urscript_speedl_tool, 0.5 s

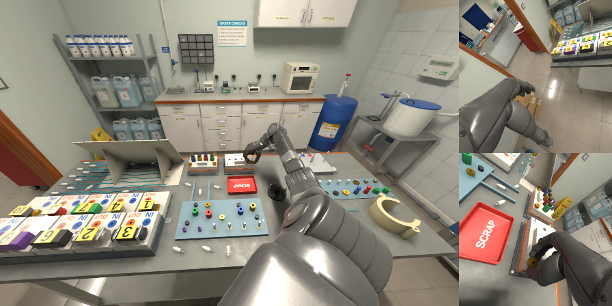R 125 564 656, 0 100 0, -97 0 22, 19, tips 16 29 124, 24 63 125, 6 63 125, -10 40 66, -22 39 60. L -550 154 -296, 0 100 0, 75 0 -67, 96, tips 15 12 123, 21 -106 124, 4 -106 125, -13 -107 122, -28 -104 102. Base. Head -48 38. Camera 640, 0 61 79, 100 0 0

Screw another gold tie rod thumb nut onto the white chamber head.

speedl(in_tool([0.001, -0.002, -0.001, 0.01, 0.00, 2.01]), a=5) # right
rq_move(255) # right
set_thumb([0.002, 0.022, -0.006]) # right
set_index([-0.002, -0.012, -0.003]) # right
set_middle([0.000, -0.012, -0.003]) # right
set_ring([0.000, 0.000, -0.010]) # right
set_little([0.002, 0.002, -0.010]) # right
speedl(in_tool([0.000, 0.002, 0.000, 0.00, 0.00, 0.00]), a=5) # left
rq_move(0) # left
set_thumb([0.000, 0.000, 0.000]) # left
set_index([0.000, 0.000, 0.000]) # left
set_middle([0.000, 0.000, 0.000]) # left
set_ring([0.000, 0.000, 0.000]) # left
set_little([0.000, 0.000, 0.000]) # left
set_base([0.000, 0.000, 0.000])
set_head([0.00, 0.00])
